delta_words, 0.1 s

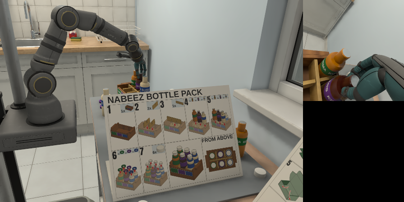R -51 385 1245, 2 100 0, 44 -1 90, 19, tips 14 22 104, 18 54 105, 3 53 105. Base. Camera 540, 1 39 92, 100 -2 0

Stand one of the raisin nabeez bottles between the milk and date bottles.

R away 1 open 3t500498500i500502500m500502500
